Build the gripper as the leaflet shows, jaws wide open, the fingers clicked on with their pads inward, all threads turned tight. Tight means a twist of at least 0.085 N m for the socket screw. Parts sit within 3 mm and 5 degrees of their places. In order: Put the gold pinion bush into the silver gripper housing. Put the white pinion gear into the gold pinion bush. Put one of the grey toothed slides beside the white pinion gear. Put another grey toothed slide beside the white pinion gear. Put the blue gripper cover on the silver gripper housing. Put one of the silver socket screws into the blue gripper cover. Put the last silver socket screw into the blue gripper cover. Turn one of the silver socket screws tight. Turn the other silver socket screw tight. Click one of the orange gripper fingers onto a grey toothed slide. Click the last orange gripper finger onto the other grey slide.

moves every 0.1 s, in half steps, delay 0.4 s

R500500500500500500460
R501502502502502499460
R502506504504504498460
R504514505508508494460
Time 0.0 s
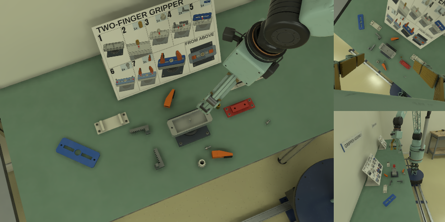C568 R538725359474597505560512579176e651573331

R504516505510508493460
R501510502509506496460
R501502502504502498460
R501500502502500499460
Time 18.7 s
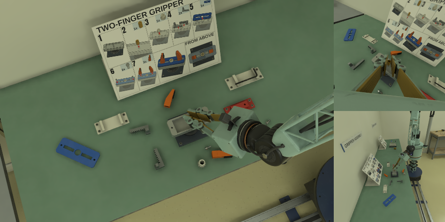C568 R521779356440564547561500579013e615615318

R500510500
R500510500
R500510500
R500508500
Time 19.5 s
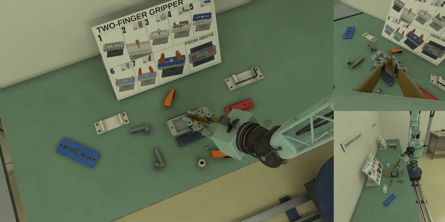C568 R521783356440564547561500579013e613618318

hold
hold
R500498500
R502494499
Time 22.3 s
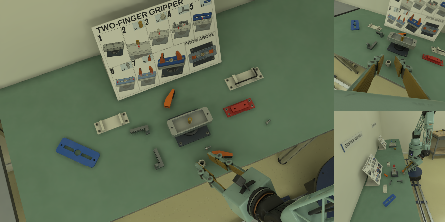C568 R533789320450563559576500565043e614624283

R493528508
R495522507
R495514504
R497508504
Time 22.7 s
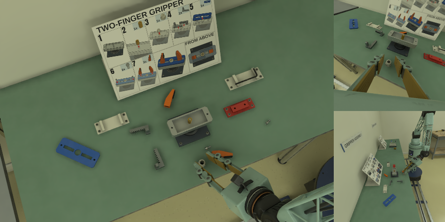C568 R532794321450563559576500565043e610628283

R500502500
R500502500
hold
R500500500500498500460
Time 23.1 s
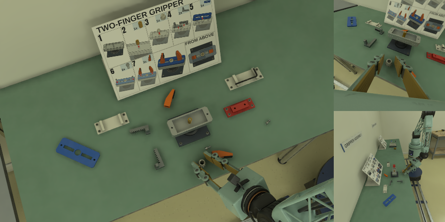C568 R531797323450563559576500565043e608631283

R500500500500498500460
R500500500500500500460
R500500500500502500470
hold
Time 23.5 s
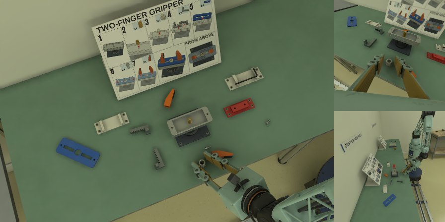C568 R531797323449563559576500565043e608632283

hold
R500498500
R500494500
R499486503
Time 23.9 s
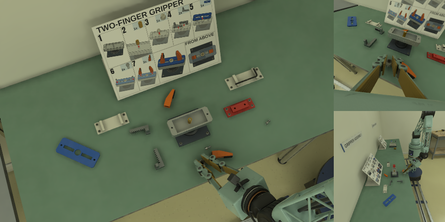C568 R531797323450563559576500565019e608632283

R496470511497500499500
R493456521496502497500
R489440537493504495500
R484432550493504495500
R480430563490506494500
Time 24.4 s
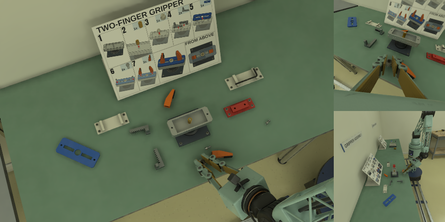C568 R531796323449563559576500565019e609630284

R475438572489508492500
R472452580489508492500
R470466584489508492500
R472484580490508494500
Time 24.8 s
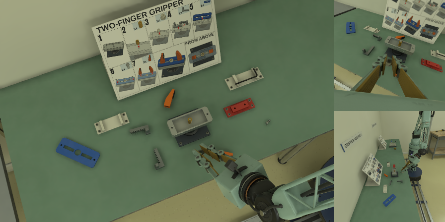C568 R528784330452567557577500564019e615620293

R478498569493506495500
R485506547495504498500
R489508528
R495504513500500500500
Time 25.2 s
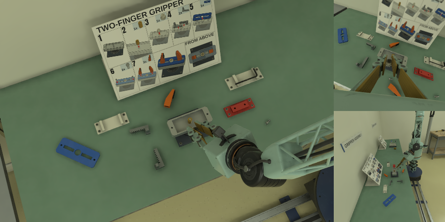C568 R523774346460574554581500559019e619611308

hold
hold
R500502500
R500502500
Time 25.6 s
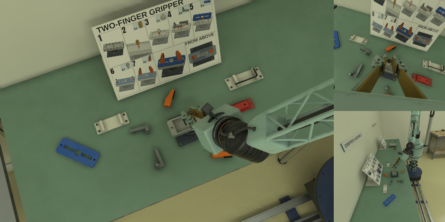C568 R519774357465578551583500556019e618612317

hold
hold
R500504500
R500510500
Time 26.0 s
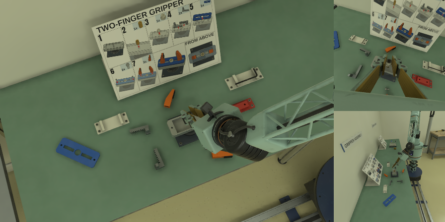C568 R519774358465578552583500556019e617612318

R498512501
R500510500
R500506500
R501504497
R501502497
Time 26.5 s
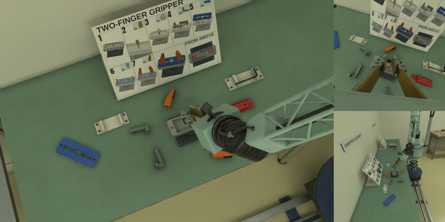C568 R519775358465578552583500556019e617613317

R503500496
R503502496
R503502496505500502500
R503502496509500505500
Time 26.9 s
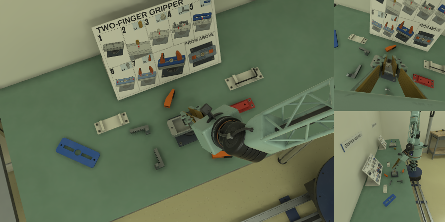C568 R519777358465578552583500556019e616614317

R505504496512500507500
R505504496513502509500
R505504496513502509500
R503504496515500508500
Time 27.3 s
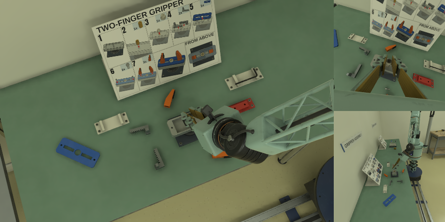C568 R519777357464576553582500557019e615615315

R501508497512500507500
R501510497510502506500
R499508498
R500508500503500501500
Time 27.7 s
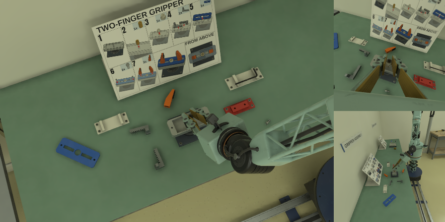C568 R520778357459569559583500556019e614617312

R500510500
R500510500
R500510500
R500508500
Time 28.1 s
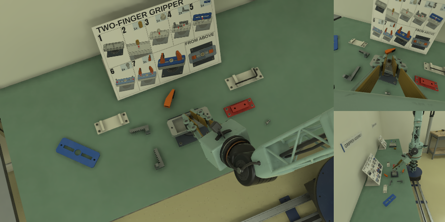C568 R520779356457563564583500556019e611621308

R500508500
R500508500
R500506500
hold
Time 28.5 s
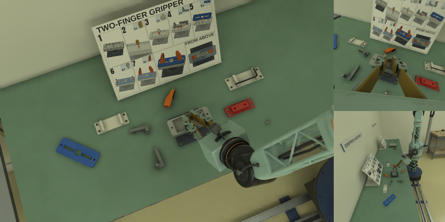C568 R520782356457563564583500556019e609623308

hold
R500502500500500500510
hold
hold
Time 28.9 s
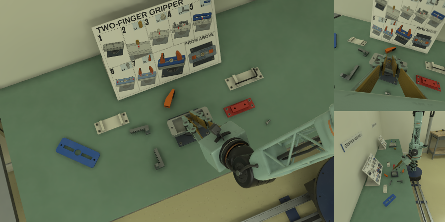C568 R520783356457563564583500556019e609624308

hold
R502496499
R501492497
R502486495499498498500
R500482491498496496500
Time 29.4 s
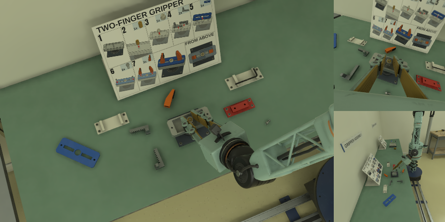C568 R520783356456563564583500556030e609624308

R497478486494492492504
R493478481491488486500
R488480479489482483500
R484486477489476481500
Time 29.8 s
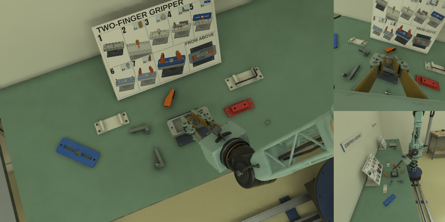C568 R520782355456563564582500557030e610622308

R481492476487472482500
R480494477486472485500
R480496477484470486500
R480500477485468487500
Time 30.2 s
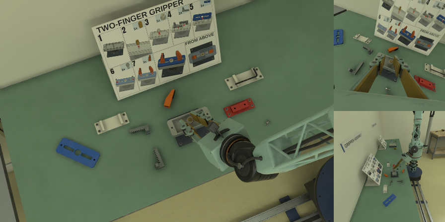C568 R519777351457571555575495566034e616615311

R480500477486466489500
R480502477487466491500
R480502477487466495500
R481506478486466498500
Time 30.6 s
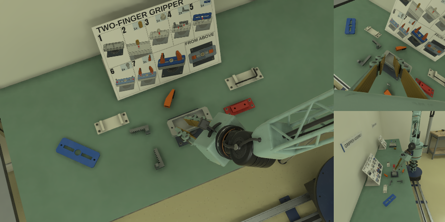C568 R515776346456579542562493578034e618611315

R483506479488466499500
R484506481491470500500
R484506481491472500500
R483508479492470502500
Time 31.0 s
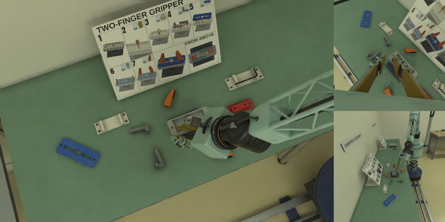C568 R510776340453585523538496592034e620609323

R481510480494468505500
R481512480493468508500
R481510478490468512500
R481510480492468515500
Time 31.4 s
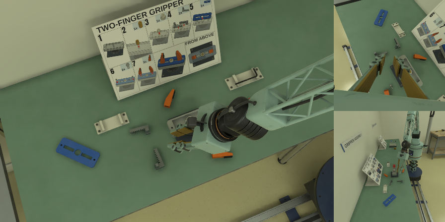C568 R507777336450586510520500598034e620610326

R481514480494468516500
R480522477495468518500
R480524477496468520500
R483522479498472519500
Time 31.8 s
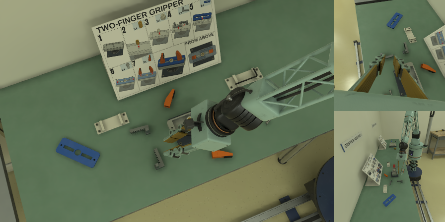C568 R503780331445583493495505600034e617613333

R484522481500476518500
R489518486501482515500
R493514490499488512500
R497506495499492507500
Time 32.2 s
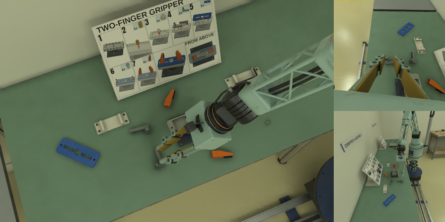C568 R499783327439577480474504596034e613618337

R499504498
hold
hold
R500500500
